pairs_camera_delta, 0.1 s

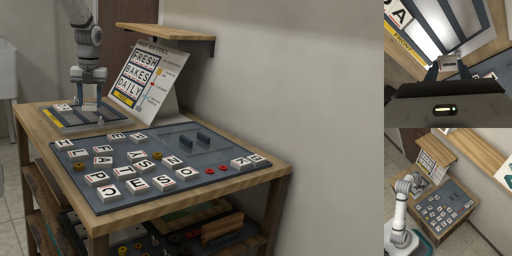R -344 -83 1130, -8 93 35, 99 3 16, 47. Base. Camera 434, 9 -93 -35

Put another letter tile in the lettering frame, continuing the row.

position x=-44 y=-12 z=+28 rotation rx=+1.8 ry=-16.9 rz=-6.0 grip=-8 | base forward=+0 left=+0 turn_left=+0.0
